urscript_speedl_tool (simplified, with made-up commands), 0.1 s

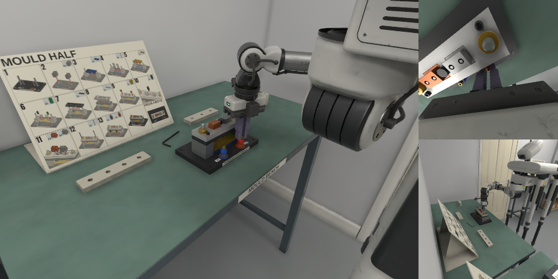R 108 363 653, -1 100 0, 87 0 48, 9. Base. Camera 418, 2 51 86, 100 -4 0

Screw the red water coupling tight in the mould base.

speedl(in_tool([0.005, 0.000, -0.001, 0.00, 0.01, 2.10]), a=5)
rq_move(254)
set_base([0.000, 0.000, 0.00])
